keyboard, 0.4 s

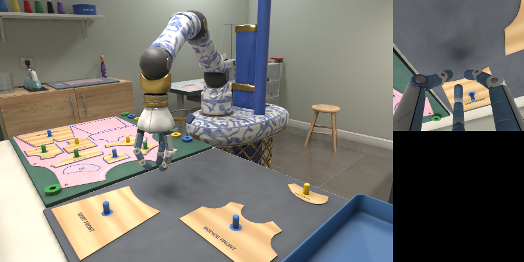R -111 296 632, -5 100 -8, -19 -9 -98, 25, tips 0 -21 146, 18 10 146, -18 10 147. Base. Camera 386, -1 32 95, 100 3 0

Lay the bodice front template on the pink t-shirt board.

> d74 s47 i2 q5
